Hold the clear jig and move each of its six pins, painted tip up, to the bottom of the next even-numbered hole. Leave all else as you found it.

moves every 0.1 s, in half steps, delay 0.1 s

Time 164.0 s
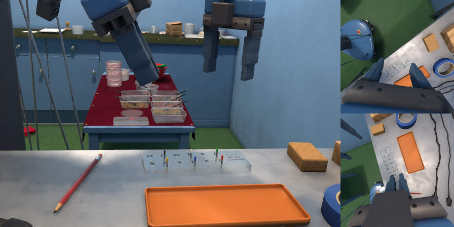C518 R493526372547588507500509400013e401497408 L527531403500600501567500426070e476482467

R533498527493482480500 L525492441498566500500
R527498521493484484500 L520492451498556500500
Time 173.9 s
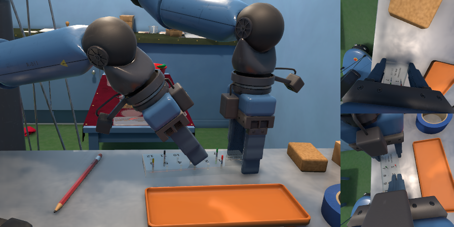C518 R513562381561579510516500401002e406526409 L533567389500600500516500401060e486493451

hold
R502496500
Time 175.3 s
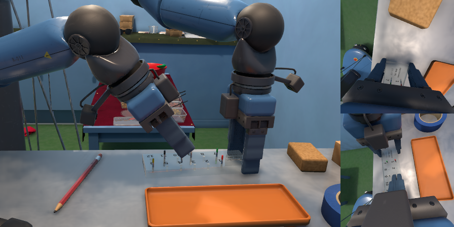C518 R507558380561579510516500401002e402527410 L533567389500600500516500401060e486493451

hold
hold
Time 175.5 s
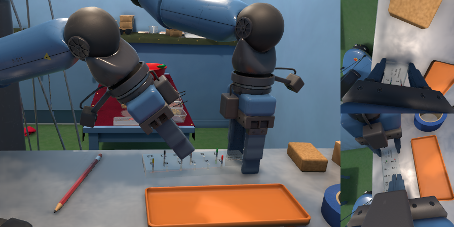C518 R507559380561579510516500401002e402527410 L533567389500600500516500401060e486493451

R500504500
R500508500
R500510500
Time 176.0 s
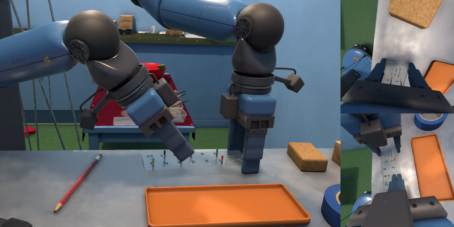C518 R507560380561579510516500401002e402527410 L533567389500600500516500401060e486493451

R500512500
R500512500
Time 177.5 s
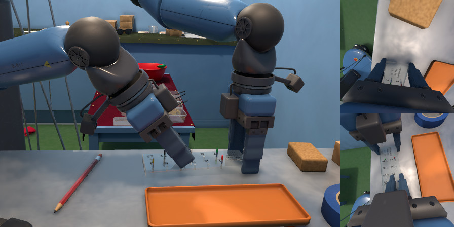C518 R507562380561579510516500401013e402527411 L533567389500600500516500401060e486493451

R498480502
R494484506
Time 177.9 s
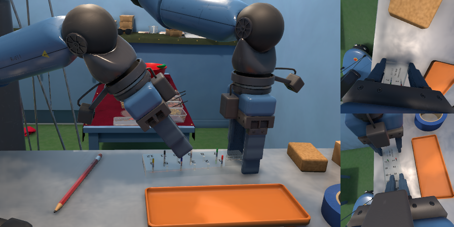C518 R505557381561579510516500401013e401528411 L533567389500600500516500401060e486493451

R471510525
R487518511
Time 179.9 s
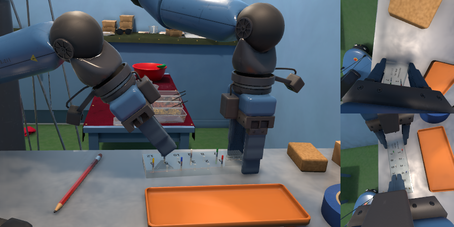C518 R500560386561579510516500401002e395529415 L533567389500600500516500401060e486493451

R498490500
R490492498
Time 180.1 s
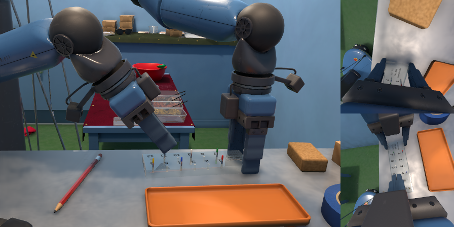C518 R500559386561579510516500401002e395529415 L533567389500600500516500401060e486493451

R480496495
R476500495
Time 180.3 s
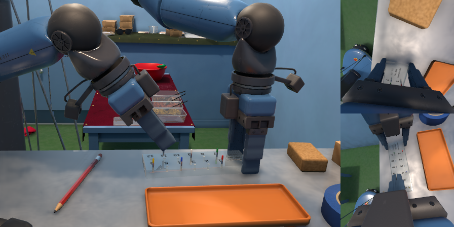C518 R499558385561579510516500401002e394529415 L533567389500600500516500401060e486493451

R478502497
R486504497
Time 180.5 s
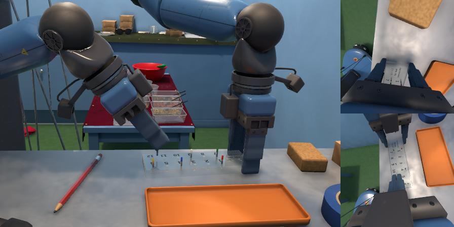C518 R496558385561579510516500401002e392530416 L533567389500600500516500401060e486493451

R494506498
hold
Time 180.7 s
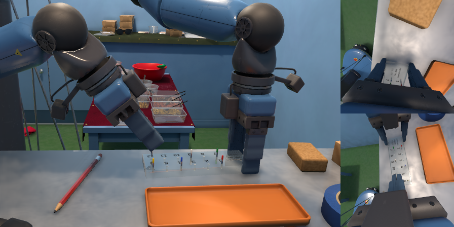C518 R494558385561579510516500401002e391530416 L533567389500600500516500401060e486493451

hold
hold
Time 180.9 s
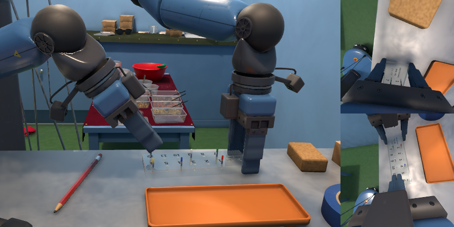C518 R494558385561579510516500401002e390530416 L533567389500600500516500401060e486493451

hold
R502502500
R502504500
R500506500
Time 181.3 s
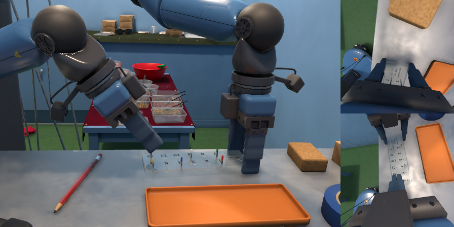C518 R494559385561579510516500401002e391530416 L533567389500600500516500401060e486493451

R500508500
R500510500
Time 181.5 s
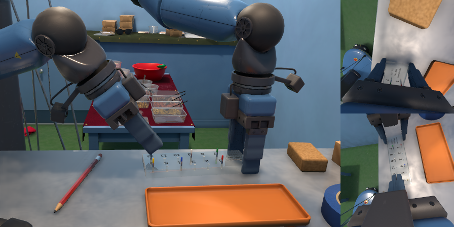C518 R494559385561579510516500401002e390530416 L533567389500600500516500401060e486493451

R500512500
R500512500
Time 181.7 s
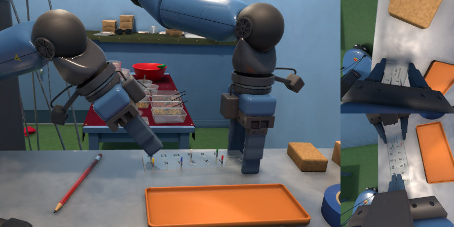C518 R494560385561579510516500401002e390530416 L533567389500600500516500401060e486493451

R500512500
R500510500
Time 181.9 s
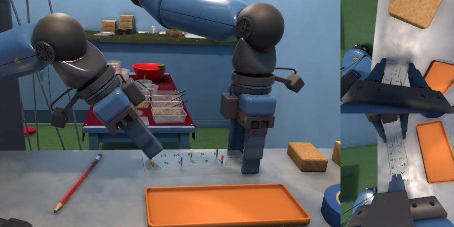C518 R494561385561579510516500401002e390530417 L533567389500600500516500401060e486493451

hold
hold
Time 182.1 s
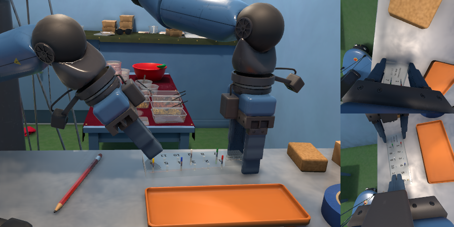C518 R494562385561578510516500401002e390530417 L533567389500600500516500401060e486492451

R500506500
R500504500500500502511
R500502500
hold
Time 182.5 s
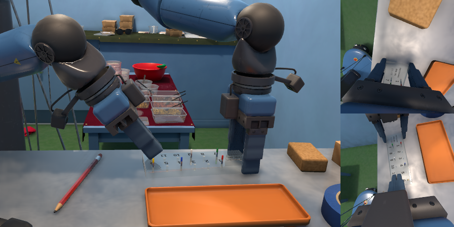C518 R494562385561579510516500401002e390530417 L533567389500600500516500401060e486493451

hold
R502498500
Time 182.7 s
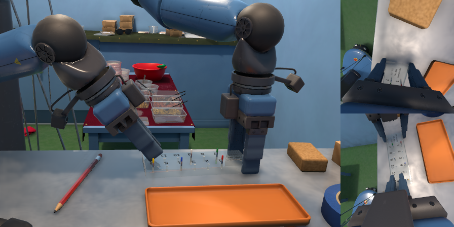C518 R494562385561579510516500401013e390530417 L533567389500600500516500401060e486493451

R512494501
R524490503
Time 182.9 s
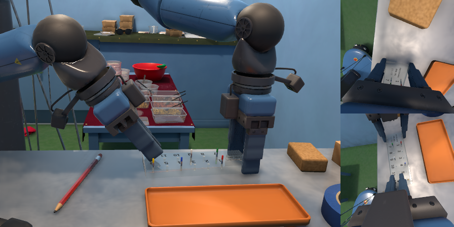C518 R494562385561579510516500401013e390530417 L533567389500600500516500401060e486493451

R538494506
R548500508
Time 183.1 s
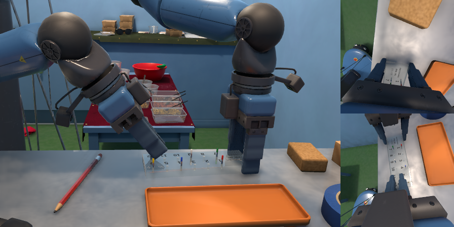C518 R497561385561579510516500401013e392530416 L533567389500600500516500401060e486493451

R556500509
R554500508
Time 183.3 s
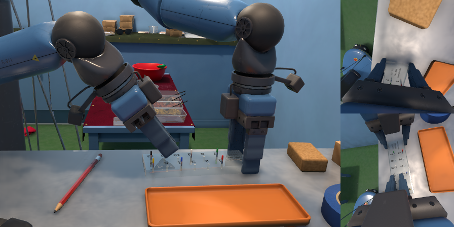C518 R502561386560579510516500401013e396529414 L533567389500600500516500401060e486493451

R540500506
R526500503
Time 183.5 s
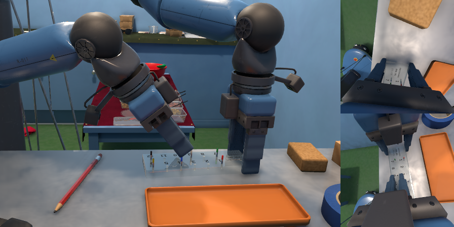C518 R508561387560579510516500401013e401528413 L533567389500600500516500401060e486493451

R514504501
R504506500
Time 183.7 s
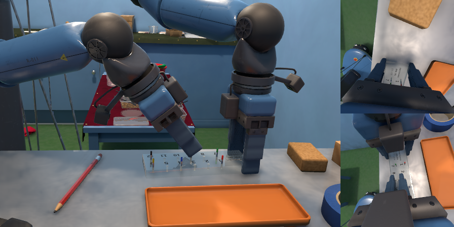C518 R511561387560579510516500401013e403527412 L533567389500600500516500401060e486493451

R500504500
hold
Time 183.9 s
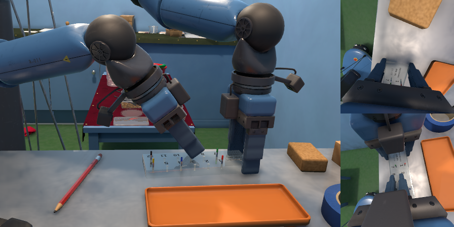C518 R512561388560579510516500401013e404527412 L533567389500600500516500401060e486493451

hold
R502500500500500500487
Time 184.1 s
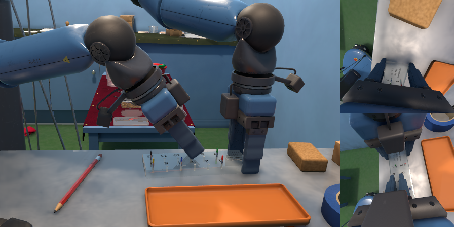C518 R512562388561579510516500401013e403527412 L533567389500600500516500401060e486493451

hold
hold
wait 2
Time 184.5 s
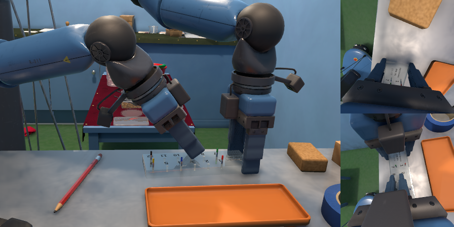C518 R512562388561579510516500401011e404527412 L533567389500600500516500401060e486493451

R500500500
hold
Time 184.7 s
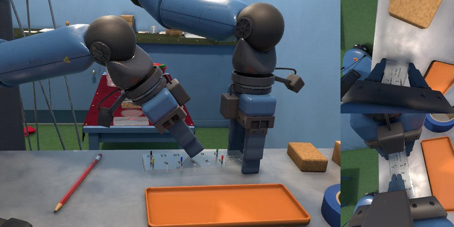C518 R512562388561579510516500401002e404527412 L533567389500600500516500401060e486493451

hold
R500496500
R500492500
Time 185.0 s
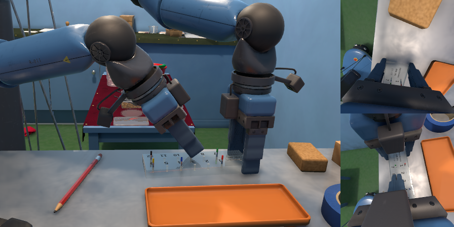C518 R512562388561579510516500401002e404527412 L533567389500600500516500401060e486493451

R500488500
R500488500
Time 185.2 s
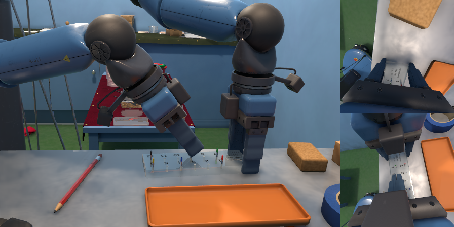C518 R512561388561579510516500401002e404527412 L533567389500600500516500401060e486493451

R500488500
R498490500
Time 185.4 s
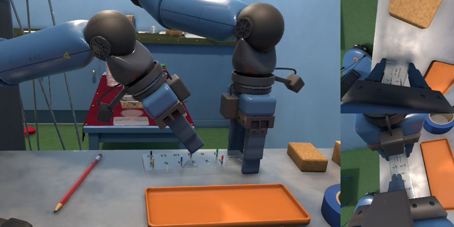C518 R512559388561579510516500401002e404527412 L533567389500600500516500401060e486493451

R488494497
R480498495
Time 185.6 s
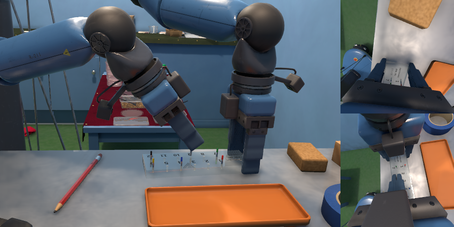C518 R512558388561579510516500401002e404527412 L533567389500600500516500401060e486493451

R476500495
R478500497
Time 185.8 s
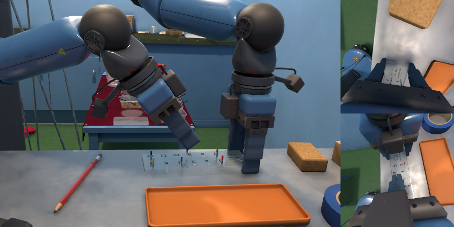C518 R510558387561579510516500401002e402527412 L533567389500600500516500401060e486493451

R486504497
R496506498
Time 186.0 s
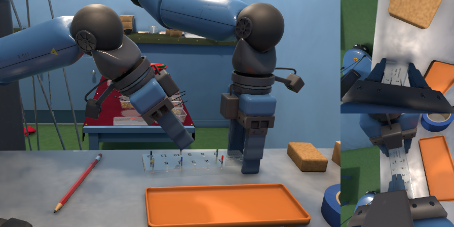C518 R507558387561579510516500401002e400528413 L533567389500600500516500401060e486493451

R500506500
R500502500
